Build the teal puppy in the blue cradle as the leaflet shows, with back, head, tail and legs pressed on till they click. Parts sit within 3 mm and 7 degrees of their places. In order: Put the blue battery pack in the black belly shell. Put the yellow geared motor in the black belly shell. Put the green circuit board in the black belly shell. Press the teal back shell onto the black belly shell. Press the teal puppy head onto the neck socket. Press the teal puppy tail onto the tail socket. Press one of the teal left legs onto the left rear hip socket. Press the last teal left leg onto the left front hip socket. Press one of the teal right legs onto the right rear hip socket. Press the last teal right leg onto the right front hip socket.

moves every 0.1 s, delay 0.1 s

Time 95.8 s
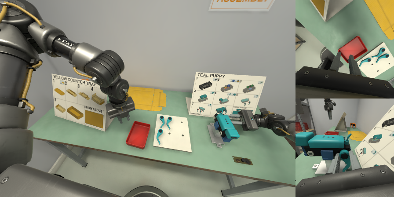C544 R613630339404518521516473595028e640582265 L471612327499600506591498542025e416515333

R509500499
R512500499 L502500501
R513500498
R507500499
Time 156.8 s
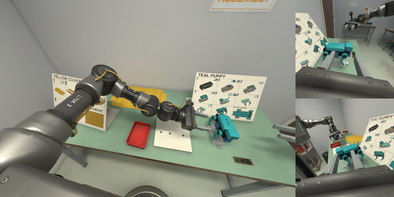C544 R639605306410510542542500591038e657568220 L574611321596524486482515403059e453563343

done
